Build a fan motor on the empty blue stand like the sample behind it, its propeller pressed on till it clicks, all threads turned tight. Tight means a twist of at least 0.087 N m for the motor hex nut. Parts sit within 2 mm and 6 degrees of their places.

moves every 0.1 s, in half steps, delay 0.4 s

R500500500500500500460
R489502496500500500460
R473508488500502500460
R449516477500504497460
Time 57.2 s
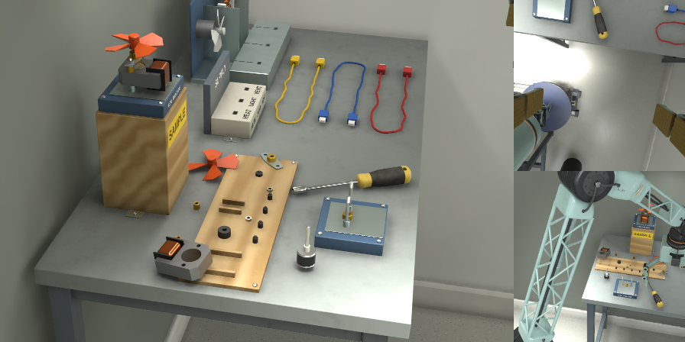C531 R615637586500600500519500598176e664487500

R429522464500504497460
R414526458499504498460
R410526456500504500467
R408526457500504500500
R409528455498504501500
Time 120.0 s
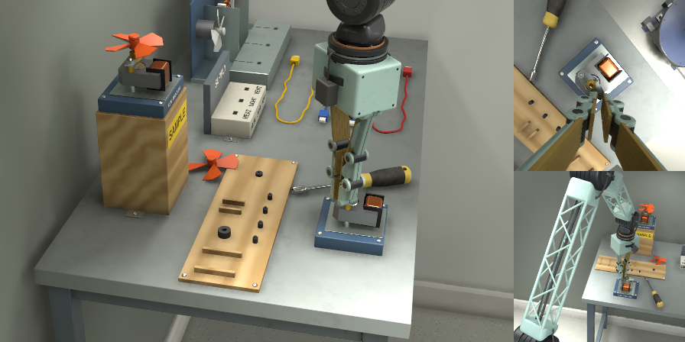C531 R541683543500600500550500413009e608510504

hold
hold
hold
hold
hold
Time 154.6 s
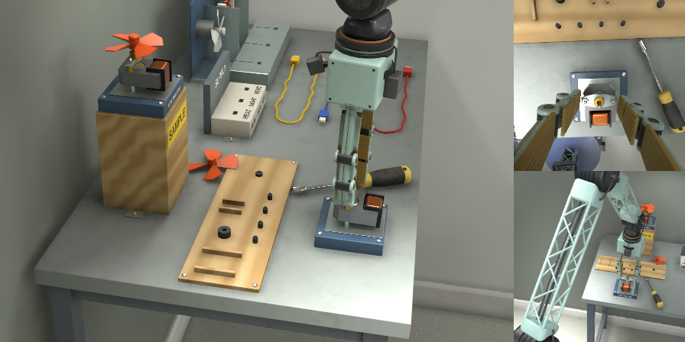C531 R544684550500600500521500598066e609510508

R500502500500570500500
R500502500500584500500
R500502500500586500500
R500500500500566500508
R500500500500502500500
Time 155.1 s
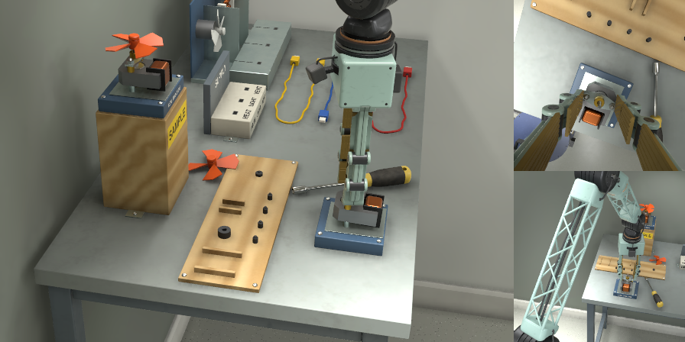C531 R544684550500600500510500599057e609510508

R500500500500444500500
R500498500500420500500
R500498500500416500500
R500500500500420500487
R500502500500472500500
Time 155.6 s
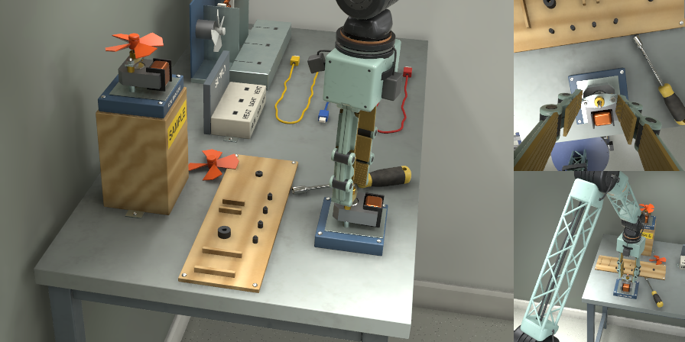C531 R544684550499600500533500594066e609510508

R500502500500538500500
R501500502500576500500
R500502500500584500500
R500500500500586500500
R500500500500554500508
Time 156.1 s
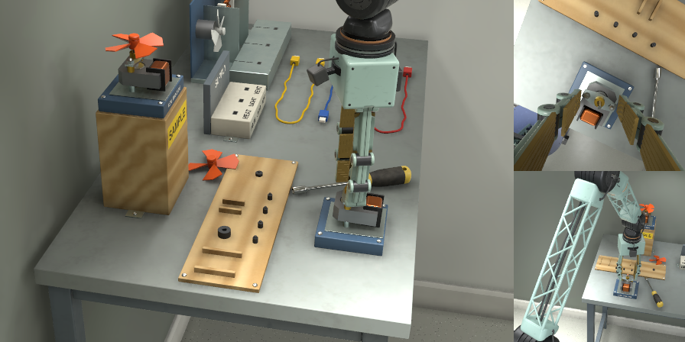C531 R544684550499600500499500600058e609510508

R500500500500488500500
R500498500500436500500
R500498500500418500500
R500500500500416500500
R500500500500428500487
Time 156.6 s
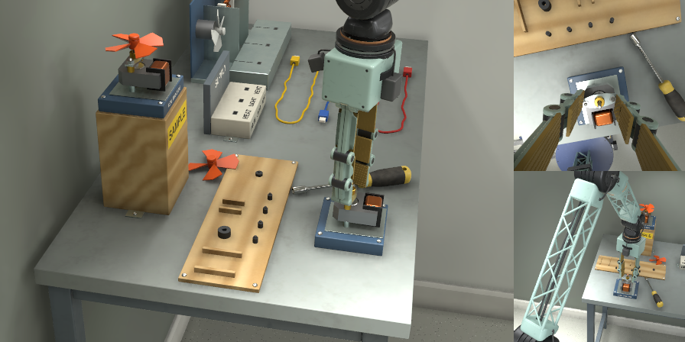C531 R544684550500600500544500590059e609510508

R500500500500484500500
R500502500500548500500
R500502500500580500500
R500502500500584500500
R500502500500584500508
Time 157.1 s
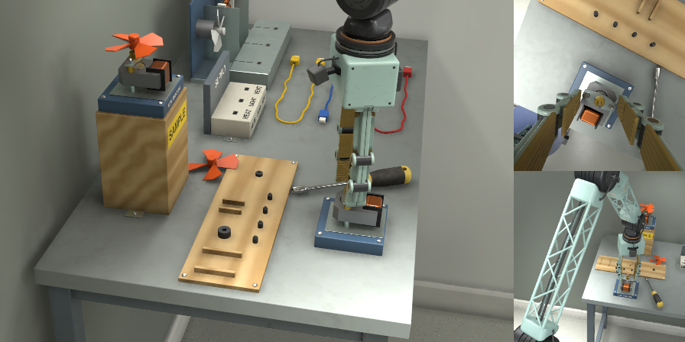C531 R544684550499600500485500599066e610510508

R500500500500542500500
R500500500499476498500
R500498500499430498500
R500500500500416500500
R500500500500416500500
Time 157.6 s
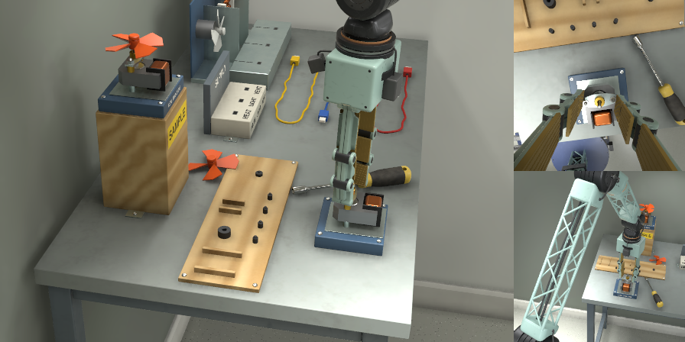C531 R544684550499600500550500587055e609510508

R500500500500428500500
R500500500500458500500
hold
hold
R500500500500536500483
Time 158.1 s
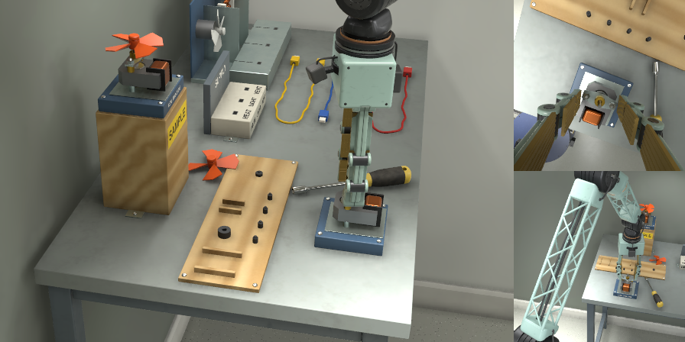C531 R544684550500600500483500599066e609510508

R500502500500570500500
R500502500500582500500
R500502500500582500500
R500500500500582500507
R500500500500542500500
